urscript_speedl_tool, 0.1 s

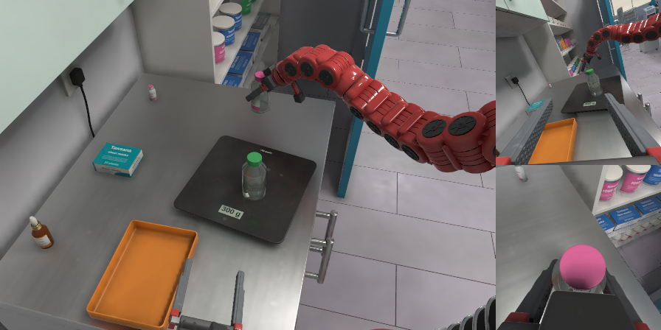R 26 789 1083, -47 75 46, 70 0 71, 57. L -60 642 367, 7 11 99, 96 27 -10, 80. Camera 863, 0 72 70, 100 0 0

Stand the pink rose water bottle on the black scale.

speedl(in_tool([0.036, 0.000, -0.044, 0.00, 0.00, 0.00]), a=5) # right
rq_move(115) # right
speedl(in_tool([0.000, 0.000, 0.000, 0.00, 0.00, 0.00]), a=5) # left
rq_move(0) # left
